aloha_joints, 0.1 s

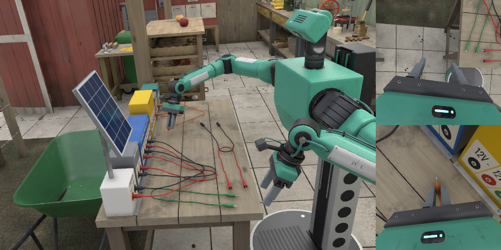R joints 83 66 -90 99 94 -60 -20, 628 -356 889, 27 32 -91, 77 -64 0, 13. L joints 129 105 -107 135 90 -87 17, 397 448 1034, 41 -10 -91, -25 -97 0, 66. Torso joints 585. Base. Camera 661 1137 1610, -8 -90 -44, -99 12 -8
[2.253, 1.827, -1.876, 2.354, 1.574, -1.521, 0.305, 0.60, 1.446, 1.150, -1.577, 1.724, 1.642, -1.045, -0.341, 0.12, 0.585, 0.000, 0.000, 0.000]

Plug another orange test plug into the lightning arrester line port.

[2.253, 1.827, -1.876, 2.355, 1.574, -1.521, 0.305, 0.60, 1.497, 1.190, -1.547, 1.759, 1.615, -1.104, -0.194, 0.00, 0.585, 0.000, 0.000, 0.000]
